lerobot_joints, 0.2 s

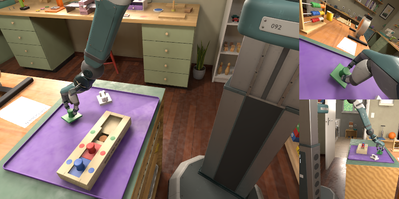R joints 66 90 63 -13 22, 352 -598 48, 24 2 -97, 11 -99 1, 10, tips 15 27 124, 16 62 126, 6 43 68. Torso joints 877. Base. Camera 597 4 568, -60 -48 -64, -61 80 -2
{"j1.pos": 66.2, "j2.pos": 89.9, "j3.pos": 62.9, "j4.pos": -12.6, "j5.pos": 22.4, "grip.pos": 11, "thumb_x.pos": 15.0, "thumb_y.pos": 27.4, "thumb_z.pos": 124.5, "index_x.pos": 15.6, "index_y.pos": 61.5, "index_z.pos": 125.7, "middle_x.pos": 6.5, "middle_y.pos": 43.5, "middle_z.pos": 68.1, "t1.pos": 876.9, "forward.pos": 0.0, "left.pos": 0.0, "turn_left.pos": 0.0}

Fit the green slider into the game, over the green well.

{"j1.pos": 65.9, "j2.pos": 82.7, "j3.pos": 73.9, "j4.pos": -17.2, "j5.pos": 20.5, "grip.pos": 0, "thumb_x.pos": 15.7, "thumb_y.pos": 32.1, "thumb_z.pos": 123.5, "index_x.pos": 16.2, "index_y.pos": 56.9, "index_z.pos": 124.6, "middle_x.pos": 6.4, "middle_y.pos": 43.4, "middle_z.pos": 67.9, "t1.pos": 877.0, "forward.pos": 0.0, "left.pos": 0.0, "turn_left.pos": 0.0}
